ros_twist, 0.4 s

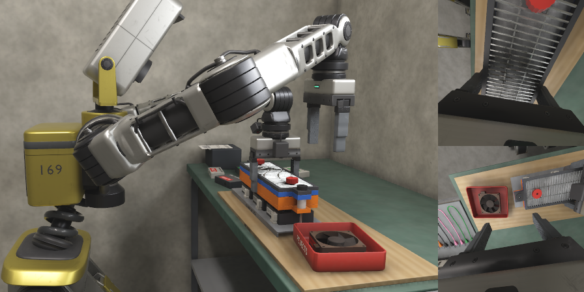R 469 -257 1075, 0 1 -100, -7 100 1, 88. L 434 -68 940, 0 0 -100, 100 2 0, 90. Base. Camera 89 -1013 1195, 21 96 -16, 98 -21 1

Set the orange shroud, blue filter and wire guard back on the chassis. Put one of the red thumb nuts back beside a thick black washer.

right_twist: {linear: {x: 0.000, y: 0.000, z: 0.000}, angular: {x: 0.00, y: 0.00, z: 0.00}}
right_gripper: {position: 0.088}
left_twist: {linear: {x: 0.000, y: 0.000, z: -0.020}, angular: {x: 0.00, y: 0.00, z: 0.00}}
left_gripper: {position: 0.082}
cmd_vel: {linear: {x: 0.000, y: 0.000}, angular: {z: 0.000}}
